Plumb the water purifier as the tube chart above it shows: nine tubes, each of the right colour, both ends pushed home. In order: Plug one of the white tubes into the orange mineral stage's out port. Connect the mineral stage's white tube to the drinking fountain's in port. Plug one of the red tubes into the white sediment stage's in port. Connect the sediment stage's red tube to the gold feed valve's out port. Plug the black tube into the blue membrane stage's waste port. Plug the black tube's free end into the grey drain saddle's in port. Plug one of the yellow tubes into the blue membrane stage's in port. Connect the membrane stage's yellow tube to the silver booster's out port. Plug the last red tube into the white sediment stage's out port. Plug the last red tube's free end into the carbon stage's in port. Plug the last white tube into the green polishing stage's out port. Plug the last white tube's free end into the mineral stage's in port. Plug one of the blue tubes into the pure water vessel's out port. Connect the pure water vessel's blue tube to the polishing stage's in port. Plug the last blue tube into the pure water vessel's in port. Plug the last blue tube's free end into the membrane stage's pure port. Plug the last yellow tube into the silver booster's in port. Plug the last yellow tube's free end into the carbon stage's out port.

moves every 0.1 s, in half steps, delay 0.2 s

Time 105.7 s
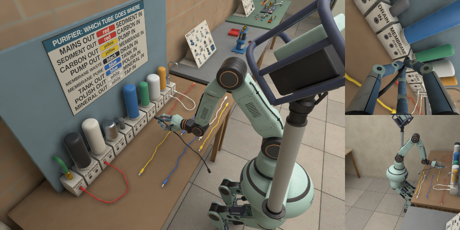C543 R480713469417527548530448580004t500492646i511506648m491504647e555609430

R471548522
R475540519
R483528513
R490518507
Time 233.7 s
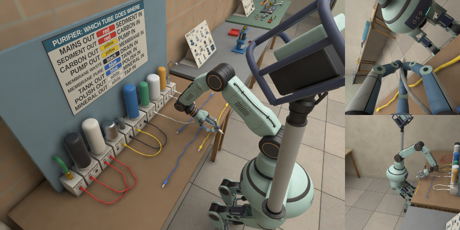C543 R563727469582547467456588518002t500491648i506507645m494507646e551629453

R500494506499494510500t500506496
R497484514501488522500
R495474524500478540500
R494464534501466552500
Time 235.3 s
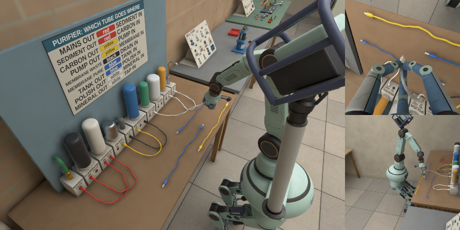C543 R553706500493590543436529429003t500489648i505506645m493506646e591589420

R469492552531464518500t500520488
R471492552531466514500t500513493
R469494552534464508500t500509496
R465500548534460502500t500507497
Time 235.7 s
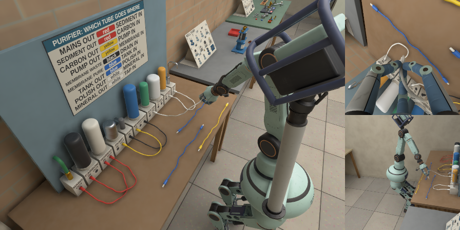C543 R546704510470578555452537421002t500489647i505506645m494506646e590590423

R462512540538454498500t500507497
R456522530540450494500t500509496
R451530523545448490500t500511495
R447536519547450491500t500517491
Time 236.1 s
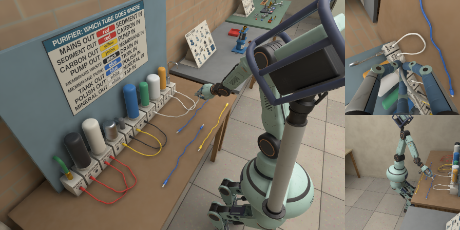C543 R538703520450562561476557422003t500489648i505506645m493506646e587594433

R447538515548452495500t500513493
R447540515550456499500t500509495
R447542517552460503500t500507497
R447544519548466507500t500506497
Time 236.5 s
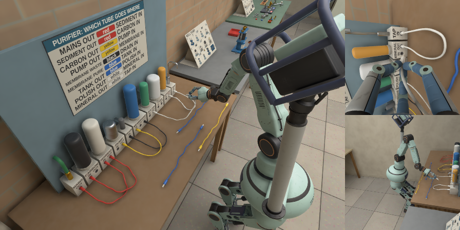C543 R525709524429543556509584447003t500490648i505506645m493506646e579607452

R447550521540474508500
R447554523528482506500
R451556523514492503500
R459550522504498502500
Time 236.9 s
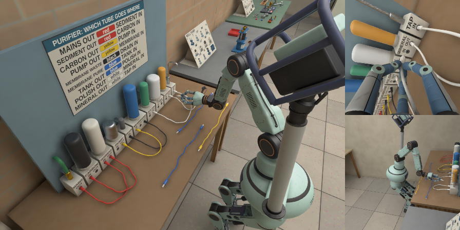C543 R515716527417524550514596477003t500489648i505506645m493506646e574620464

R469538516
R483524511500500500500
R494512506
R498506502
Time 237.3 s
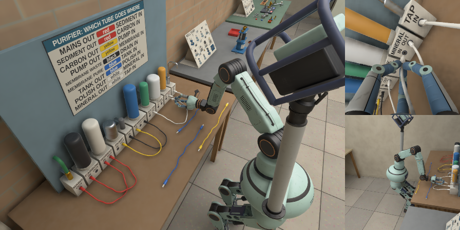C543 R505726532414519548513598484003t500489648i505506645m493506646e567633471

hold
hold
hold
hold
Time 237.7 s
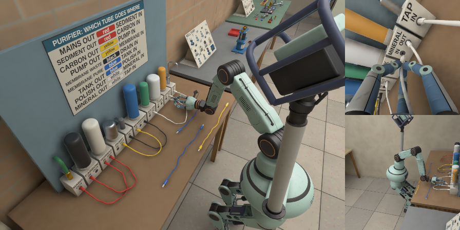C543 R504727533415519548513598484003t500489648i505506645m493506646e567634471

R498500500
R494504506504496506500
R489506509505492510500
R489510513505492512500
R489506511505492512500
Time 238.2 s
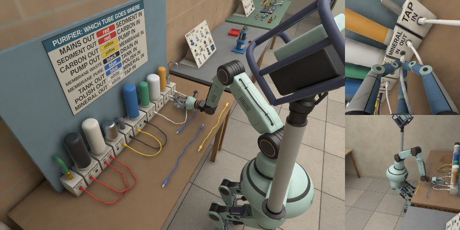C543 R503728533413516547511598486003t500489648i505506645m493506646e567637473

R494504508504494508500
hold
R500500500
hold
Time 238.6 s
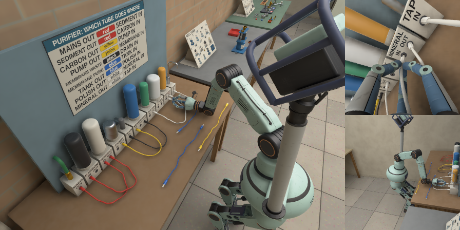C543 R502729535410509543505599490003t500489648i505506645m493506646e567642476

hold
R496502502
R490504501
R486504503
R486502505
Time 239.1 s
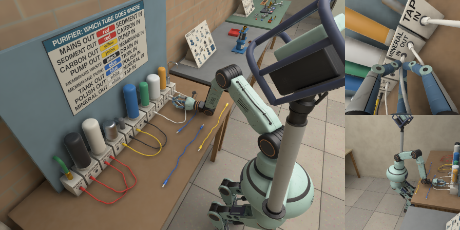C543 R501729535410509543505599489003t500489648i505506645m493506646e567643476

R490504505498500496500
R492508506496500492500
R488508507496500492500
R483506511496500494500t500511494
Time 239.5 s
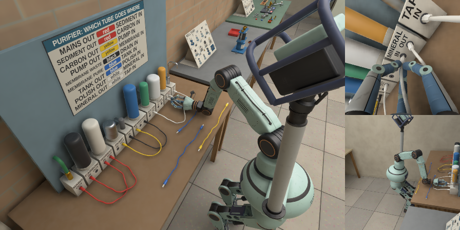C543 R499730536410512543508599488003t500489648i505506645m493506646e566643475

R477502513t500517490
R475500513t500521487
R475500513t500525483i498494498m506492496
R475500515t500526482i496489498m508488494
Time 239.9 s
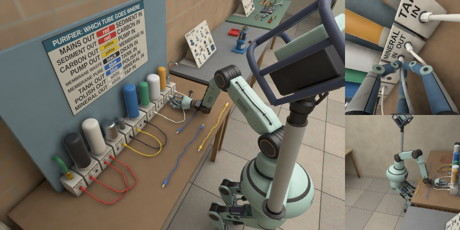C543 R496731538411515543510599486003t500491647i506507645m493507646e565643475

R475502513t500526482i495485497m509484493
Ri498483498m507482493
R486502507m506481493
R490502503i498483498m507481492
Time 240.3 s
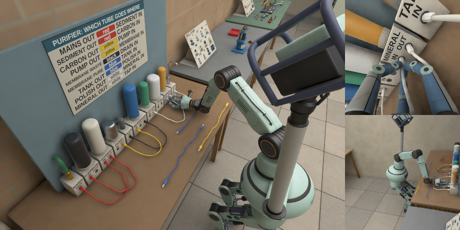C543 R495731539411515543510599486002t500491647i506507645m494506645e565643475

R498502500
R502500496t500508497i498495499m503496498
R502500498t500514493i497494497m505494496
Rt500519489i498496498m504496497
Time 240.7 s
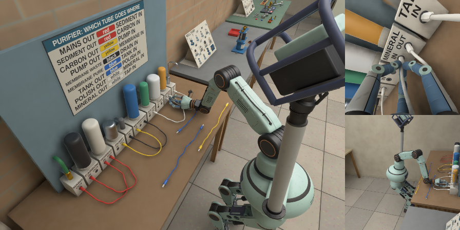C543 R496731538411515543511599487002t500489648i506505646m494505646e565643475

Rt500524485m503497497
Rt500526483i498496499
Rt500512490i511503501m491503500
Rt500491497m490503500
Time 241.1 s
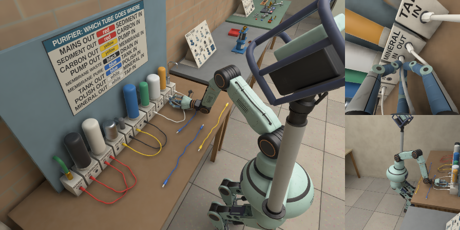C543 R496731538411515543510599487003t500490647i506507645m493507646e565643475

Ri512502502m490502501
R502502498t500484502m494502501
Rt500479504
Rt500478503
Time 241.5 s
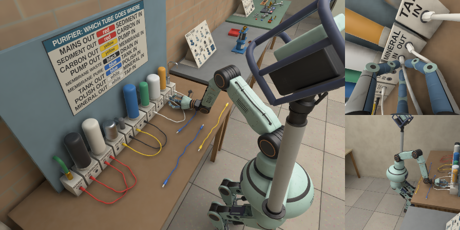C543 R496731538411515543511599487020t500482644i515507646m483510646e565643475

Rt500478502
Rt500480499i503503501
Rt500487499
hold
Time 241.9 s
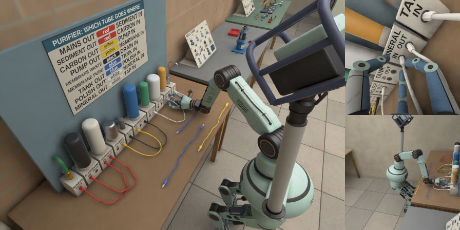C543 R496731538411515543511599487037t500457648i515507646m482510647e565643475

hold
hold
R508492498
R514478495498502498500
R523460487494504496500
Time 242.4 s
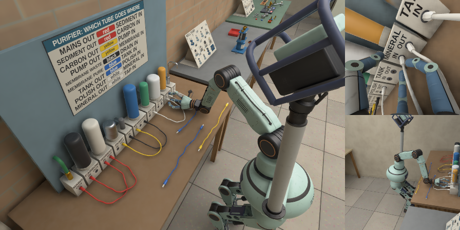C543 R496731538411515542511599487044t500448647i516507646m482510647e565643475

R529446482490508491500
R533440478483516483500
R533442476477524475500
R534444474476530473500
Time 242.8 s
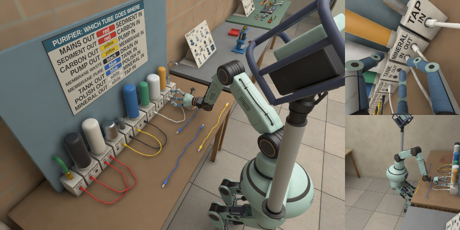C543 R500723535413520545514598483046t500448647i518510646m482510647e568632470

R535448476473532474500
R539456486473534478500
R542470496473534478500
R549486511471538478500
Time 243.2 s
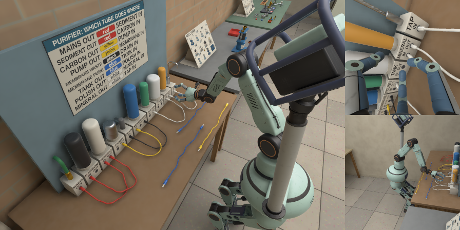C543 R509712530429544556525589462047t500448647i518510647m482510647e573610453

R555498523471540480500
R556506531469540480500
R558508535467542480500
R560506537467542482500
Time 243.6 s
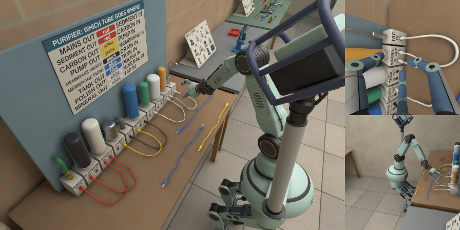C543 R520708532453564561523575438047t500448647i518510647m482510647e577602444

R560508537467542484500
R560508539465542488500
R560508539463544490500
R562510540460548494500
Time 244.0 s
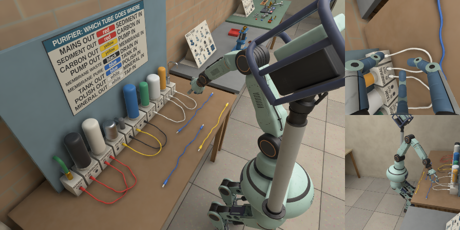C543 R533711539480582553509555417047t500448646i518510647m482510647e577604446

R560512539462548496500
R562512540462546500500
R562514538464544502500
R560522535468538502500
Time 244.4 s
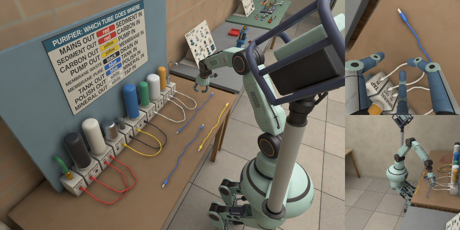C543 R549714548500596527476526407047t500448646i518510647m482510647e578614461

R556534533474530503500
R548552529484520501500
R539562522492510502500
R527552516
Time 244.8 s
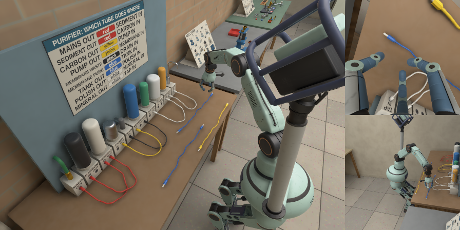C543 R562720555502600505451505413047t500448646i518510647m482510647e582627474

R518534509
R508516504
R502506500
hold
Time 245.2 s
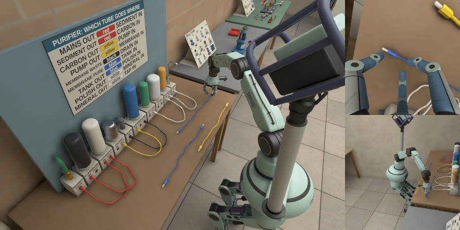C543 R567729558501600503449503414047t500448647i518510647m482510647e584631478

hold
R498516504
R498532508500502498500
R498536506
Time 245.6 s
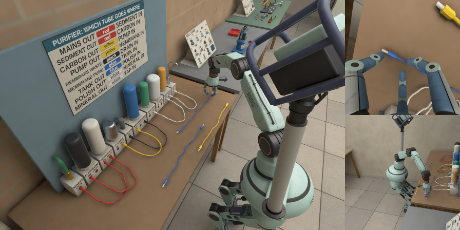C543 R567730558501600503449503414047t500448647i518510647m482510647e584631478

R500530502
R500516500
hold
R500502500t500502500
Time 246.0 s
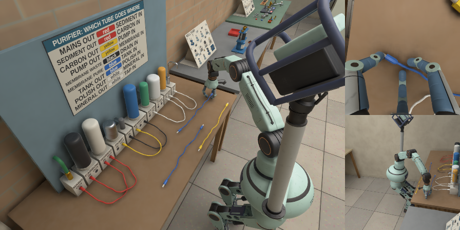C543 R567737559502600503449504414047t500447646i518510647m482510647e583636480

Rt500503501
Ri495498500m505497500
Rt500503501i491496500m508495500
Rt500503500i491495500m509495500
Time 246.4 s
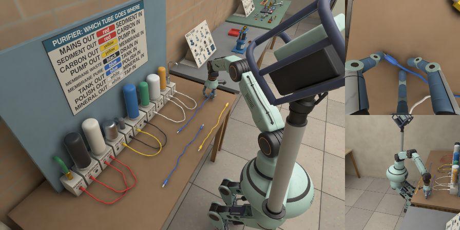C543 R567737559502600503449504414046t500448647i517510647m483510647e583636480

Ri491495498m509495498
Rt500502499i494496498
Rt500501499m504498499
Rt500500498
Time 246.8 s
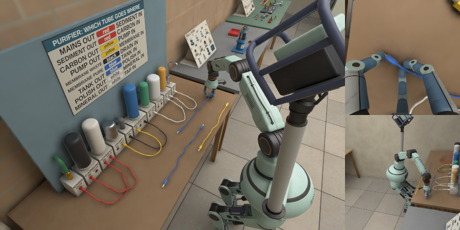C543 R567737559503600503449504414032t500449647i509505646m491505646e583636480

Rt500499499
hold
Rt500500502
hold
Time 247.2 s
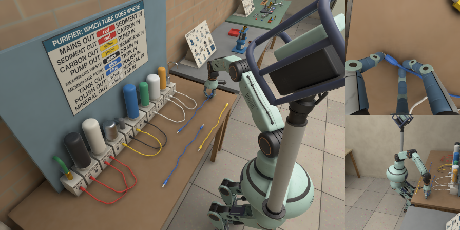C543 R567737559502600503449504414032t500447645i509504647m492504647e583636480

Rt500501503
hold
Rt500502501
R500502500502500498500t500502499
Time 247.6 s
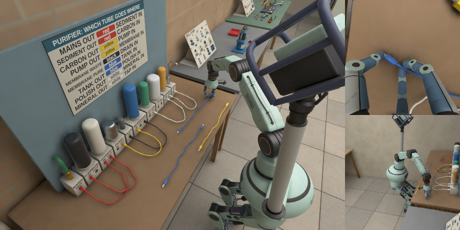C543 R567737559502600503449504414032t500447648i509504647m492504647e583636480

R498502498506502492500t500502497
R498500498513504483500t500502496
R496496496523504475500t500501496
R494492496530502472500t500499498
